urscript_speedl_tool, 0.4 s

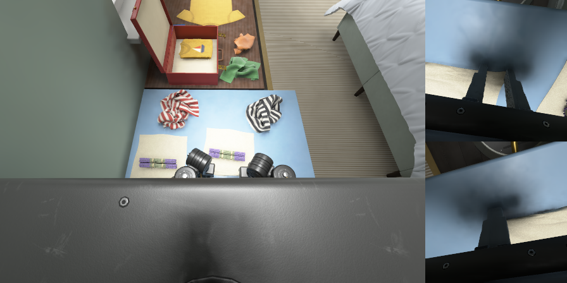R 166 805 171, 0 100 1, -100 0 3, 0. L -47 805 190, 0 100 0, -99 0 13, 27. Base. Head 0 66. Camera 1618, 0 91 41, 100 0 0

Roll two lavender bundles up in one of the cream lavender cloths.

speedl(in_tool([0.020, -0.039, 0.000, 0.01, 0.00, 0.31]), a=5) # right
rq_move(249) # right
speedl(in_tool([0.000, 0.000, 0.000, 0.00, -0.01, 0.00]), a=5) # left
rq_move(200) # left
set_base([0.000, 0.000, 0.000])
set_head([0.00, 0.00])
